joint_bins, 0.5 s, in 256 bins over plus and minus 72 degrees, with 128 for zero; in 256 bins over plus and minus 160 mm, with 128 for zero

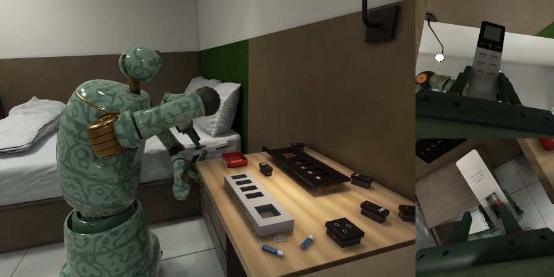R joints 129 -11 -91 114 -144 120 87, 429 104 376, 48 2 -87, -6 -100 -5, 54. L joints 53 20 -94 96 -63 -141 141, 450 82 335, 53 17 83, -30 95 0, 51. Torso joints 71. Base. Camera 421 -906 718, 5 95 -31, 100 -7 -5

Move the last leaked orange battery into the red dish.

125 128 124 129 125 126 130 125 128 128 128 128 128 128 128 95 128 128 128 128
